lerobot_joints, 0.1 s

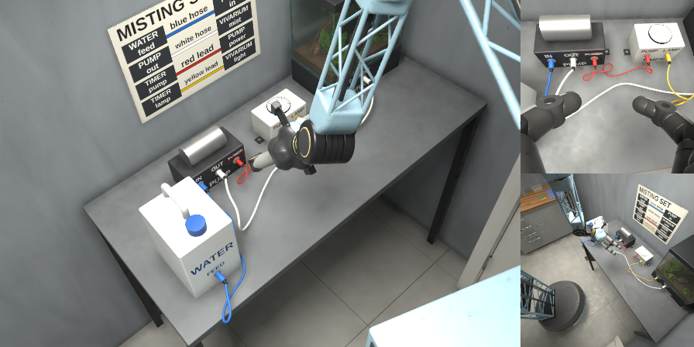R joints 5 56 20 124 14 -44 64, 727 143 225, 69 11 -72, 19 -98 3, 60, tips 0 -43 167, 30 125 157, 0 41 169, -30 124 157. Torso joints 781. Camera -18 392 1106, 61 -17 -78, -36 -93 -8
{"j1.pos": 4.9, "j2.pos": 56.2, "j3.pos": 19.9, "j4.pos": 124.0, "j5.pos": 14.4, "j6.pos": -44.2, "j7.pos": 63.5, "grip.pos": 40, "thumb_x.pos": 0.0, "thumb_y.pos": -43.0, "thumb_z.pos": 167.5, "index_x.pos": 30.3, "index_y.pos": 124.7, "index_z.pos": 156.8, "middle_x.pos": 0.0, "middle_y.pos": 40.8, "middle_z.pos": 169.1, "ring_x.pos": -30.3, "ring_y.pos": 124.4, "ring_z.pos": 157.2, "t1.pos": 781.1}

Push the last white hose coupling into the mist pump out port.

{"j1.pos": 5.1, "j2.pos": 55.8, "j3.pos": 20.0, "j4.pos": 124.4, "j5.pos": 14.4, "j6.pos": -44.0, "j7.pos": 63.5, "grip.pos": 39, "thumb_x.pos": 0.0, "thumb_y.pos": -42.1, "thumb_z.pos": 166.6, "index_x.pos": 30.3, "index_y.pos": 125.3, "index_z.pos": 156.9, "middle_x.pos": 0.0, "middle_y.pos": 40.6, "middle_z.pos": 169.2, "ring_x.pos": -30.3, "ring_y.pos": 124.0, "ring_z.pos": 157.6, "t1.pos": 781.0}
